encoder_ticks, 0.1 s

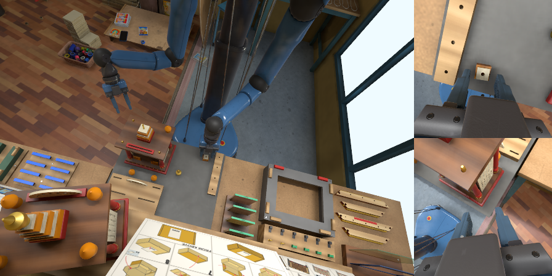R joints 50 2 111 37 -108 -76, 408 -403 986, 44 37 -82, 64 -77 0, 44. L joints -31 6 87 -7 -83 39, 462 23 840, 20 3 -98, 13 -99 0, 45. Torso joints 778. Base. Camera 887 -8 1822, -47 1 -89, -22 97 13
2612,2066,3313,2470,815,1184,44,1700,2111,3033,1965,1106,2487,45,778,0,0,2048

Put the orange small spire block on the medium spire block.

2612,2066,3313,2470,815,1184,44,1700,2111,3031,1965,1110,2486,45,778,0,0,2048
